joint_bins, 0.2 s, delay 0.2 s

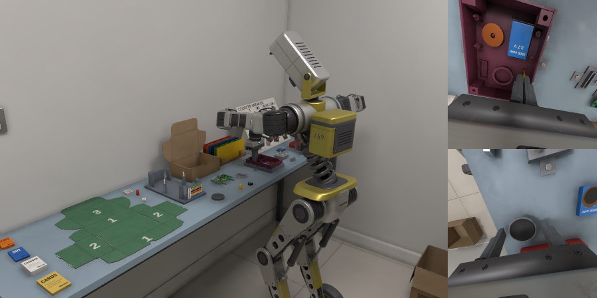R joints 70 75 -90 98 -98 71 -77, 393 -412 28, 0 0 -100, 98 20 0, 73. L joints 82 3 -103 79 -95 75 -91, 424 -50 35, 0 0 -100, -19 98 0, 2. Torso joints 390. Base. Camera -900 1265 727, 73 -61 -32, -64 -77 0

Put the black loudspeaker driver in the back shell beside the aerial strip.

128 128 128 128 128 128 128 98 128 128 128 128 128 128 128 1 128 128 128 128
